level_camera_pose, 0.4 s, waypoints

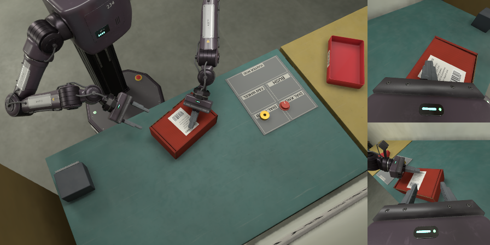R -177 1108 525, 83 50 -23, -38 22 -90, 60. L 14 1194 534, -30 60 -74, -93 0 37, 0. Base. Camera 2078, -1 91 42, 100 2 0
R456777381583550477462522410060 L503798383470560426407500537000 B500500500

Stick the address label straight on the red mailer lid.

R455777381583550477462522410060 L509788396471560426407500537058
